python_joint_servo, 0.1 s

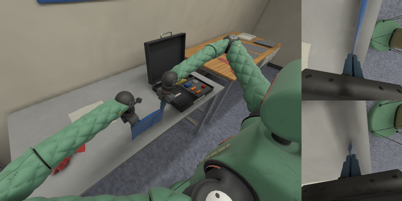R joints 108 41 -106 132 -82 70 -2, 546 -51 143, -1 14 -99, -100 0 1, 2. L joints 98 58 -96 135 -84 80 -14, 546 179 143, -1 -14 -99, -100 0 1, 2. Torso joints 599. Base. Camera 144 409 772, 54 -48 -69, -63 -77 4
right.servo_j([1.891, 0.712, -1.858, 2.296, -1.434, 1.216, -0.035])
right.gripper.move(0.002)
left.servo_j([1.715, 1.015, -1.672, 2.351, -1.468, 1.396, -0.245])
left.gripper.move(0.002)
torso.move(0.599)
base.move(0.000, 0.000, 0.000)

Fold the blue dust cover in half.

right.servo_j([1.854, 0.711, -1.861, 2.252, -1.373, 1.225, -0.091])
right.gripper.move(0.001)
left.servo_j([1.687, 0.998, -1.681, 2.307, -1.426, 1.401, -0.275])
left.gripper.move(0.000)
